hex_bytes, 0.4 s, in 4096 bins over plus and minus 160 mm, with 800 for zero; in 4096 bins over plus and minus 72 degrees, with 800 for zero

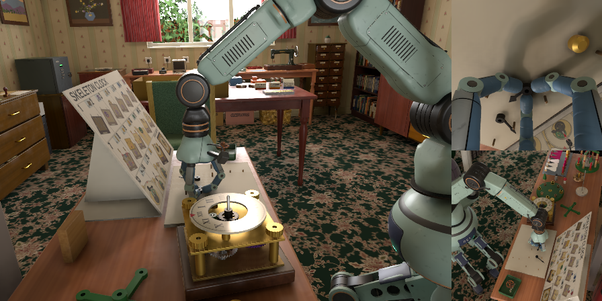R -72 352 695, 0 100 0, -97 0 -24, 15, tips 0 -15 132, 14 8 132, -14 8 132. Base. Camera 360, -1 33 94, 100 2 0

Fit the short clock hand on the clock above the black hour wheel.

8008007FA800800800FFF8008107F27E37EE7EC81E7F47EC800800800
